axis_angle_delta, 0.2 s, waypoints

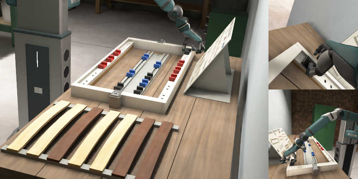R 140 -741 35, 0 1 -100, 9 -100 -1, 21, tips 17 22 107, 17 72 108, 7 44 74. Base. Camera -1793 -956 649, 89 24 -40, 29 -96 7

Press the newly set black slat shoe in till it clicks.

position: -1.2 2.4 2.5; rotation: -0.05 1.00 -0.04 0.4; gripper: 2.3; thumb: 0.0 -0.1 0.1; index: 0.0 0.0 0.0; middle: 0.0 0.0 0.0
base: 0.0 0.0 0.0
